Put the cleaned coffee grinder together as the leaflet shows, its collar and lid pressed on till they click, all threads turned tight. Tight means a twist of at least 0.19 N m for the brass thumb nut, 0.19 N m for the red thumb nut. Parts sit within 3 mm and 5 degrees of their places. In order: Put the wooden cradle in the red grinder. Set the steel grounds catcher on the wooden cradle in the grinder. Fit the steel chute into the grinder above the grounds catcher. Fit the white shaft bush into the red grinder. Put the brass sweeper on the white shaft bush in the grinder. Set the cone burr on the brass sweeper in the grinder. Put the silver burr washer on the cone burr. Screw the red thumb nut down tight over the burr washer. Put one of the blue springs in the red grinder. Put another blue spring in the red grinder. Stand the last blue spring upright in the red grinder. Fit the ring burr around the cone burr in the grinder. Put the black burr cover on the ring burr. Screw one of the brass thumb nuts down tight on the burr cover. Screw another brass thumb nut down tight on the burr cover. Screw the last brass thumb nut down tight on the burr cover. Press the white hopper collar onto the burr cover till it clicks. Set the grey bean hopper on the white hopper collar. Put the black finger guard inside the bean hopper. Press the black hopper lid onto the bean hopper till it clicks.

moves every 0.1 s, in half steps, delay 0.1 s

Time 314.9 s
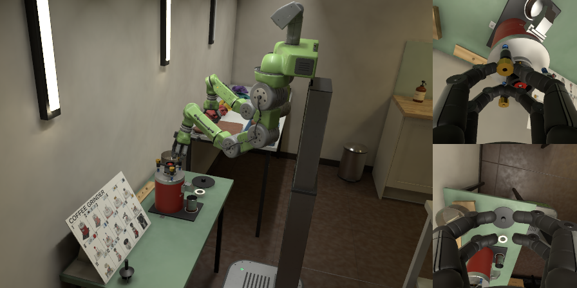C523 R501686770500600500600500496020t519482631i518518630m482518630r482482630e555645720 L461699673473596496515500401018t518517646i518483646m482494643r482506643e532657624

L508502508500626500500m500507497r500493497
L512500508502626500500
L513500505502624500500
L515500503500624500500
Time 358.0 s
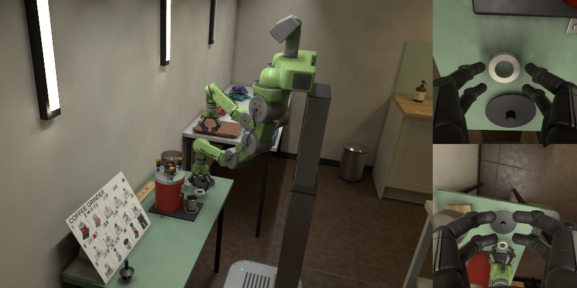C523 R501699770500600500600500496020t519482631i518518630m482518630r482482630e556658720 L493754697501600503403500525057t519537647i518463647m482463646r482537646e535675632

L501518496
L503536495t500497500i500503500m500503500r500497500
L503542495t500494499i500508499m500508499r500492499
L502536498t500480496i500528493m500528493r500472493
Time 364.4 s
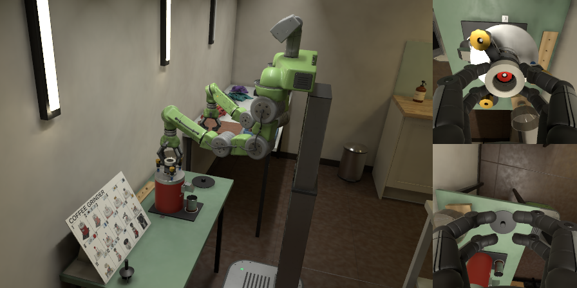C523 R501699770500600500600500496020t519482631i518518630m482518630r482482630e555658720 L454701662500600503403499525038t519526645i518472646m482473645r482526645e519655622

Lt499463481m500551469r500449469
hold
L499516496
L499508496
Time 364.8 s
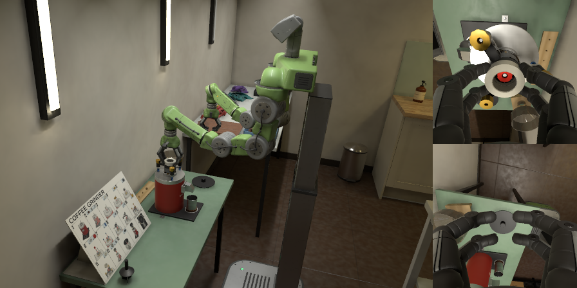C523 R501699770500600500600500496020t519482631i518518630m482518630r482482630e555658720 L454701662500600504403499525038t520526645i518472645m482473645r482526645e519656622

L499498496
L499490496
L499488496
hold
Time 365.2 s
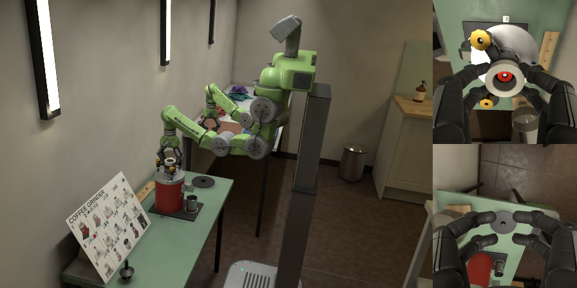C523 R501699770500600500600500496020t519482631i518518630m482518630r482482630e555658720 L454701662501600503403500525038t520526645i518472646m482473645r482526645e518655622

hold
Rt500497503i500503503m500504503r500497503
Rt500478511i500522512m500522512r500478512
Rt500447510i500554512m500554512r500446512
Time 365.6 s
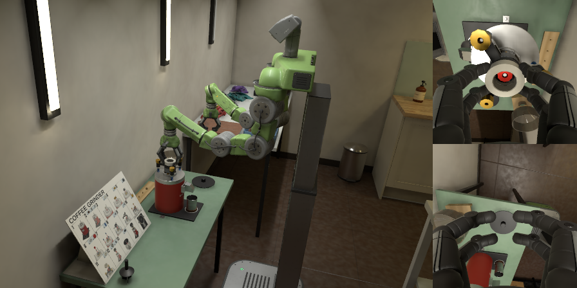C523 R501699770500600500600500496024t519480632i518520632m482520632r482480632e556658720 L454701662501600503403500525038t520526645i518472646m482473645r482526645e519655622

Rt500432498i500573498m500573498r500427498
Rt500443487i500563486m500563486r500437486
hold
Rt500486491
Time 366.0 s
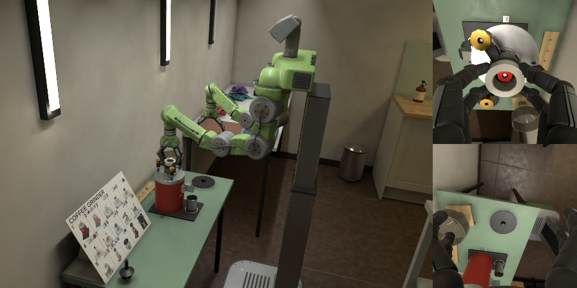C523 R501699770500600500600500496126t519408633i518594634m482594634r482406634e556658720 L454701662501600503403500525038t520526645i518472646m482473645r482526645e519655622

hold
hold
Lt499480493i500530489m500530489r500470489
Lt501500500i500501500m500501500r500499500
Lt500501500i500499500m500499500r500501500
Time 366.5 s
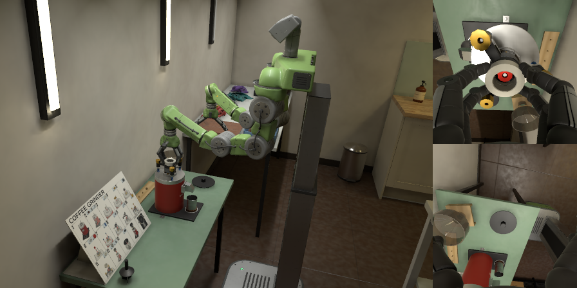C523 R501699770500600500600500496126t519400627i518602629m482602629r482399629e556658720 L454701662501600503403500525038t520526645i518472646m482473646r482527646e519655622

Lt500501500i500499500m500499500r500501500
Lt499501500i500499500m500499500r500501500
L502494498t500502500i500499500m500499500r500501500
Lt500504499i500498499m500499499r500503499
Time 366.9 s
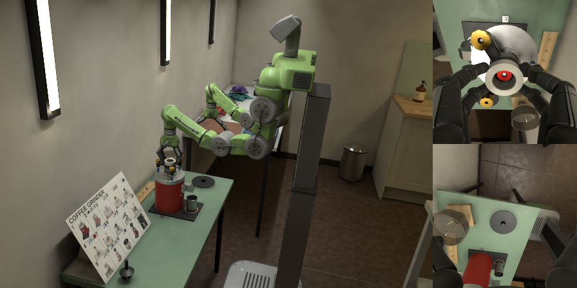C523 R501699770500600500600500496126t519400627i518602629m482602629r482399629e556658720 L454700662500600503403500525044t520529646i518469647m482469646r482530646e519655622

Lt500503500m500499499
L502500498t500501500
hold
R490504492500502500500t500506506i500494504m500494504r500507504 L502486498t499503501i500497501m500497501r500503501
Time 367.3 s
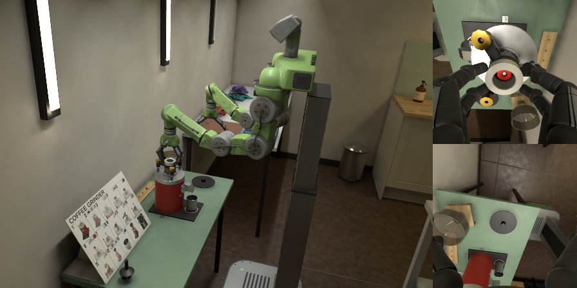C523 R501699770500600500600500496126t519400627i518602629m482602629r482399629e556658720 L454699662500600503403499525049t520532645i518467646m482468646r482532645e519655622

R467516481500504500500t500512510i500488508m500488508r500513508 L502460498r500504501
R440528469500506500500t500512510i500487508m500487508r500513508 L504450483502496500500t499504501m500497501
R415538460500510500500t500512508i500488507m500489507r500512508 L507460459504488499500m500498500
R403544452500512502500t500505504i500491506m500491506r500506504 L511482438505480497500t499494500i500506500m500506500r500494500
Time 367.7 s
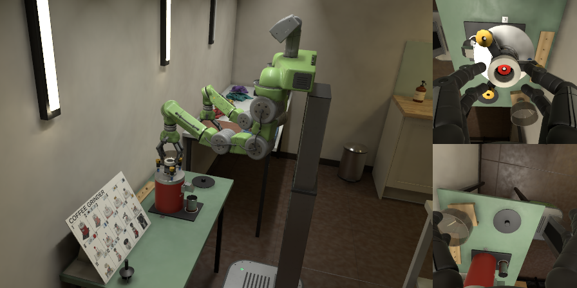C523 R494703767501600500600499493126t519410636i518592635m482592635r482409636e552659720 L454693661500600504403499524054t519535646i518465647m482465647r482535646e519652622

R398546449502512502500t500504503i500495504r500504503 L514498425507476496500t499488500i500512500m500512500r500488500
R398548447503512503500t500498499i500501500m500498501r500501500 L519512420508474498500t500488500i500512500m500512500r500488500
R398546449501512504500t500503501i500495502m500494503r500506503 L521522421508472498500t500490500i500511500m500511500r500489500
R401546451501510504500t500501501i500498501m500499501r500501501 L518530426508470498500t500490497i500515496m500515496r500486496
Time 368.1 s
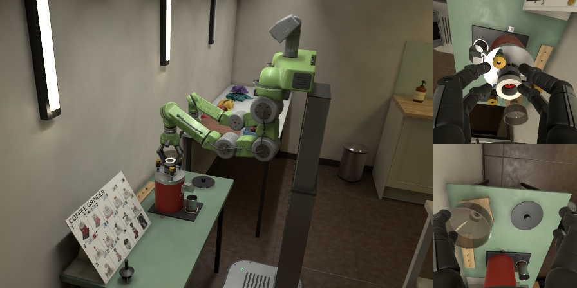C523 R473713758502600500599498485126t519415640i518585640m482584641r482415640e539661720 L456692648500600509400499508036t518525646i518473647m482474647r482527646e524654614

R401546453501510504500t500502501i500494503m500496502r500502501 L513540431508470498500t500499500i500502500m500502500r500499500
R410542457501510504500t500502501i500495503m500496502r500502501 L504548436508468500500t500496499i500507498m500507498r500493498
R429532467501508504500t500501500i500501500m500501499r500499500 L493556444508464500500t500485495i500520492m500520492r500480492
R456518477501506504500r500499500 L487560450509462502500t500498500i500503500m500503500r500497500e518534480
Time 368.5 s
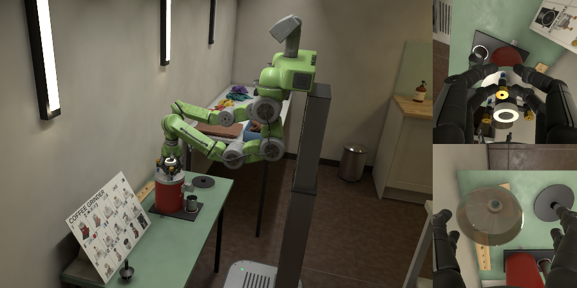C523 R453723748502600500597498477126t519417641i518580643m482580643r482418642e524655719 L458700633498599515401500486021t518519646i518482645m482482645r482519645e531662606

R481506490e485492497 L485564454509460504500t500505502i500493503m500492503r500507503e517534484
Re498498498 L487560460507462505500i500486505
L490554465507466505500
R504498499 L492540475505476505500
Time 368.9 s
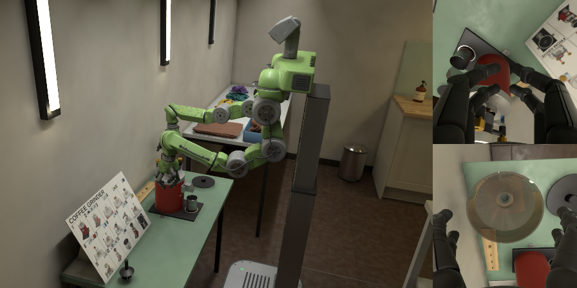C523 R447725745501600500597499475126t519418641i518583642m482583641r482417641e519652719 L455713624491598520409500459019t518518646i518484646m482483646r482517646e535670602

L497522486m500499500
hold
L502498500500500500500
hold
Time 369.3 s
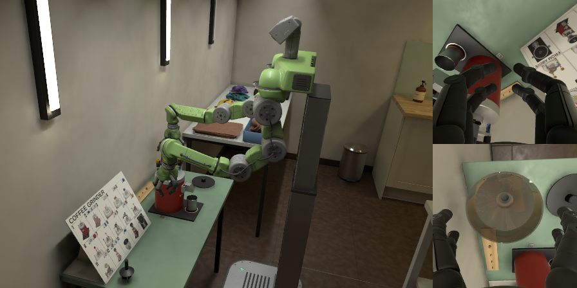C523 R447726745500600500597500475126t519417641i518583642m482583641r482417641e519652719 L453718621487597521414500450023t518520646i518480646m482480647r482520646e537673601

hold
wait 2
R504496501
L504500499
hold
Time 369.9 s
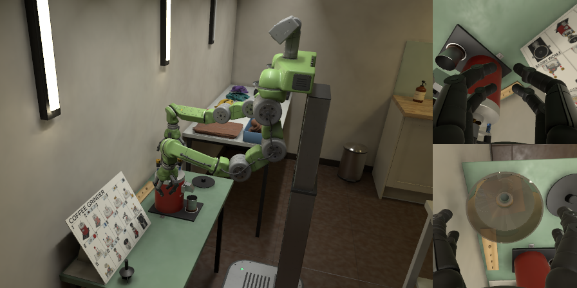C523 R447725745500600500597500475126t519417641i518583642m482583641r482417641e519652719 L453718621488597521414500450023t518520646i518480646m482480647r482520646e537673601

hold
hold
R502516502
R503536503t500502502i500496502m500499501r500503502
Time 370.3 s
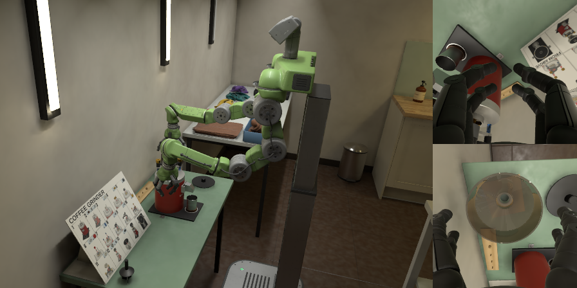C523 R447725745500600500597500475126t519417641i518583642m482583641r482417641e519652719 L454718621488597521414500450023t518520646i518480646m482480647r482520646e537673601

R503544503t500504503i500494504m500496503r500505503
R502536502
R502520500t500504502i500495503m500495503r500505503
R503506497t500503502m500495503r500504502 L502498500
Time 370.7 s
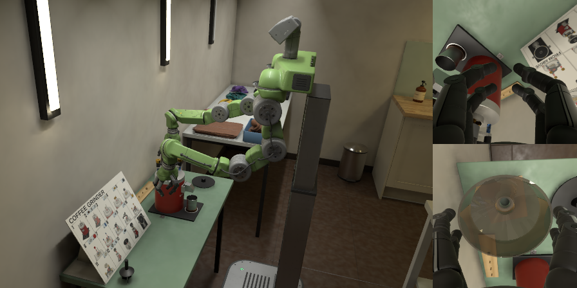C523 R447734746501600500597499475126t519421644i518578645m482580643r482422644e517650720 L454718621488597521414500450023t518520646i518480646m482480647r482520646e537673601

hold
Rt500504502m500495502r500504501
Rt500509501m500494501r500504501
Rm500494501r500505501
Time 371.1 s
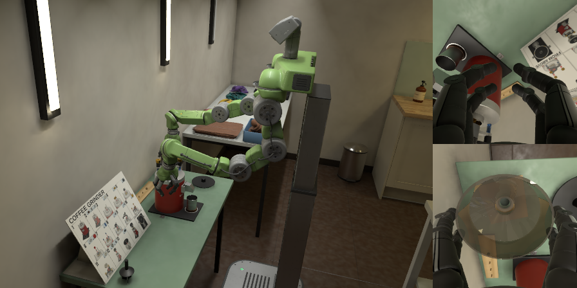C523 R447734746500600500597500475126t519425646i518576646m482575646r482426646e517651720 L454718621487597521414500450023t518520646i518480646m482480647r482520646e537673601

Rt500499500i500497501m500498501r500502501
Rt499501502i500487504m500490504r500510503
Rt499508504i500479506m500480506r500519505
R504498499t500514504i500475506m500474506r500525505
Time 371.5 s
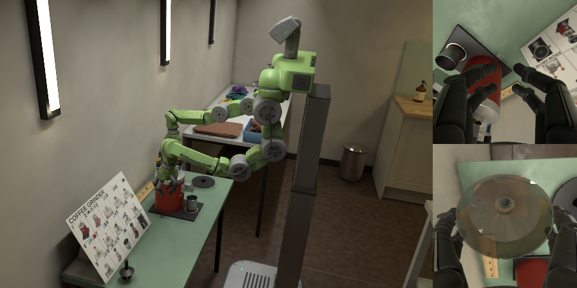C523 R447734746500600500597500475126t519427646i518573647m482572647r482428646e517651720 L454718621488597521414500450023t518520646i518480646m482480647r482520646e537673601

Rt500514504i500478505m500477505
Ri500479505r500525505
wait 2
R504472499m500477505
R503446497
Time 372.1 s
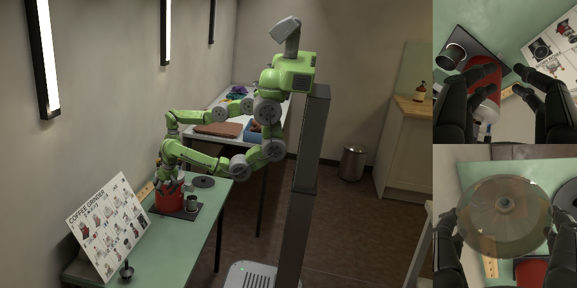C523 R447734746500600500597500475126t519428647i518572647m482571647r482429646e517650720 L454718621488597521414500450023t518520646i518480646m482480647r482520646e537673601

R504430489
R506426474
R508420445
R510416418
